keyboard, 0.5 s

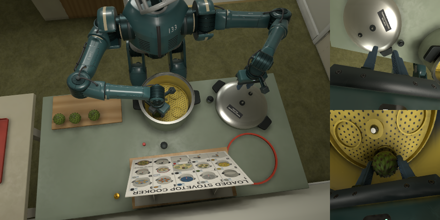R -27 1064 374, -1 100 0, 78 1 -62, 55. L 363 938 451, 0 100 0, -99 0 -13, 34. Base. Camera 1962, 1 94 34, 100 -1 0

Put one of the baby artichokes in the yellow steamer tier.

R> f15 x9
